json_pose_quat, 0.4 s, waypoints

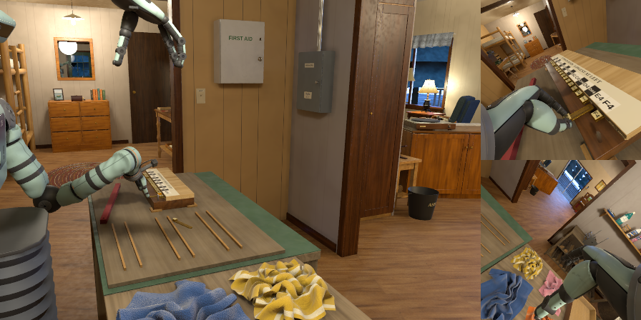R 380 -413 520, 0 0 -100, 100 0 0, 81, tips 13 -10 103, 18 89 104, 3 90 105. L 487 287 60, 38 2 -92, 3 -100 0, 1, tips 13 -29 105, 13 -50 106, 5 -37 57. Base. Camera 251 -1079 506, 40 89 -23, 91 -41 1
{"right": {"position": [0.380, -0.413, 0.520], "rotation": [0.001, -0.707, -0.707, -0.001], "gripper": 0.081, "thumb": [0.013, -0.010, 0.103], "index": [0.018, 0.089, 0.104], "middle": [0.003, 0.090, 0.105]}, "left": {"position": [0.487, 0.287, 0.060], "rotation": [0.005, -0.981, -0.015, -0.196], "gripper": 0.001, "thumb": [0.013, -0.029, 0.105], "index": [0.013, -0.050, 0.106], "middle": [0.005, -0.037, 0.057]}, "base": [0.000, 0.000, 0.000]}

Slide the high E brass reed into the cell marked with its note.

{"right": {"position": [0.379, -0.413, 0.521], "rotation": [0.001, -0.707, -0.707, 0.000]}, "left": {"position": [0.493, 0.287, 0.060], "rotation": [0.005, -0.980, -0.015, -0.197], "gripper": 0.000, "thumb": [0.013, -0.036, 0.103], "index": [0.014, -0.043, 0.104]}, "base": [0.000, -0.001, 0.000]}
